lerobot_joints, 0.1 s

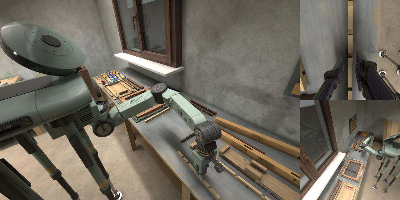R joints 8 103 89 97 77 90 -9, 512 -439 54, 0 0 -100, -100 9 0, 21. Torso joints 564. Base. Camera 187 -646 672, 41 75 -52, 83 -54 -12
{"j1.pos": 7.6, "j2.pos": 103.4, "j3.pos": 88.9, "j4.pos": 96.7, "j5.pos": 76.6, "j6.pos": 89.6, "j7.pos": -9.5, "grip.pos": 18, "t1.pos": 563.8, "forward.pos": 0.0, "left.pos": 0.0, "turn_left.pos": 0.0}

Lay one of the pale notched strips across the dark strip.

{"j1.pos": 7.7, "j2.pos": 103.1, "j3.pos": 89.2, "j4.pos": 96.7, "j5.pos": 76.9, "j6.pos": 89.3, "j7.pos": -9.5, "grip.pos": 18, "t1.pos": 563.7, "forward.pos": -0.2, "left.pos": -0.1, "turn_left.pos": 0.0}
